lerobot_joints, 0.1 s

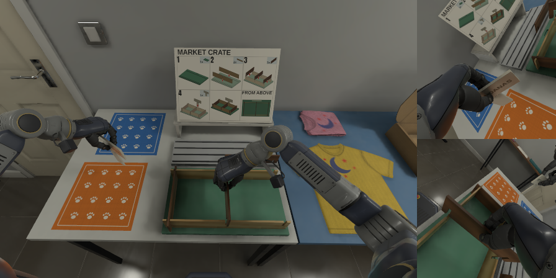R joints 45 47 -81 92 80 -78 -60, 404 -59 139, -1 3 -100, -16 99 3, 1, tips 15 39 125, 21 56 126, 4 54 125, -13 51 122, -27 50 109. L joints 77 69 -84 90 88 -58 -30, 513 327 219, 7 -5 -100, -81 58 -9, 1, tips 15 -38 124, 24 -54 126, 6 -55 126, -10 -43 56, -22 -42 51. Torso joints 671. Base. Head 0 50. Camera 111 1 728, 64 0 -77, 0 -100 0
{"right_j1.pos": 44.9, "right_j2.pos": 47.3, "right_j3.pos": -80.5, "right_j4.pos": 92.2, "right_j5.pos": 80.5, "right_j6.pos": -78.0, "right_j7.pos": -60.0, "right_grip.pos": 1, "right_thumb_x.pos": 15.4, "right_thumb_y.pos": 38.7, "right_thumb_z.pos": 124.9, "right_index_x.pos": 20.5, "right_index_y.pos": 55.6, "right_index_z.pos": 126.1, "right_middle_x.pos": 4.5, "right_middle_y.pos": 54.4, "right_middle_z.pos": 124.9, "right_ring_x.pos": -12.9, "right_ring_y.pos": 51.0, "right_ring_z.pos": 121.6, "right_little_x.pos": -27.3, "right_little_y.pos": 50.0, "right_little_z.pos": 109.5, "left_j1.pos": 77.2, "left_j2.pos": 68.7, "left_j3.pos": -83.9, "left_j4.pos": 89.7, "left_j5.pos": 88.2, "left_j6.pos": -57.9, "left_j7.pos": -30.0, "left_grip.pos": 1, "left_thumb_x.pos": 14.7, "left_thumb_y.pos": -38.4, "left_thumb_z.pos": 124.1, "left_index_x.pos": 23.7, "left_index_y.pos": -54.5, "left_index_z.pos": 125.6, "left_middle_x.pos": 6.1, "left_middle_y.pos": -54.7, "left_middle_z.pos": 125.8, "left_ring_x.pos": -10.3, "left_ring_y.pos": -43.0, "left_ring_z.pos": 55.9, "left_little_x.pos": -22.1, "left_little_y.pos": -42.1, "left_little_z.pos": 51.0, "t1.pos": 671.0, "forward.pos": 0.0, "left.pos": 0.0, "turn_left.pos": 0.0, "pan.pos": 0.1, "tilt.pos": 49.8}

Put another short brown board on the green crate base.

{"right_j1.pos": 43.6, "right_j2.pos": 47.7, "right_j3.pos": -80.5, "right_j4.pos": 91.3, "right_j5.pos": 79.9, "right_j6.pos": -77.9, "right_j7.pos": -58.9, "right_grip.pos": 0, "right_thumb_x.pos": 16.4, "right_thumb_y.pos": 52.7, "right_thumb_z.pos": 120.2, "right_index_x.pos": 20.0, "right_index_y.pos": 45.5, "right_index_z.pos": 122.3, "right_middle_x.pos": 3.7, "right_middle_y.pos": 53.0, "right_middle_z.pos": 124.2, "right_ring_x.pos": -12.4, "right_ring_y.pos": 48.6, "right_ring_z.pos": 120.5, "right_little_x.pos": -27.2, "right_little_y.pos": 50.5, "right_little_z.pos": 109.4, "left_j1.pos": 77.2, "left_j2.pos": 68.7, "left_j3.pos": -83.9, "left_j4.pos": 89.7, "left_j5.pos": 88.3, "left_j6.pos": -57.9, "left_j7.pos": -30.0, "left_grip.pos": 0, "left_thumb_x.pos": 16.4, "left_thumb_y.pos": -51.3, "left_thumb_z.pos": 119.8, "left_index_x.pos": 22.1, "left_index_y.pos": -47.3, "left_index_z.pos": 122.9, "left_middle_x.pos": 6.0, "left_middle_y.pos": -48.5, "left_middle_z.pos": 122.6, "left_ring_x.pos": -10.6, "left_ring_y.pos": -42.5, "left_ring_z.pos": 55.8, "left_little_x.pos": -21.7, "left_little_y.pos": -42.1, "left_little_z.pos": 50.8, "t1.pos": 671.0, "forward.pos": 0.1, "left.pos": -0.1, "turn_left.pos": 0.0, "pan.pos": 0.0, "tilt.pos": 49.8}
